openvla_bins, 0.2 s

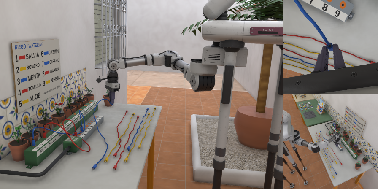R -185 42 1727, -5 97 22, -48 -22 85, 13. Base. Camera 592, 2 -97 -23

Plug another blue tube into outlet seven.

116 129 114 118 143 151 0 128 128 128
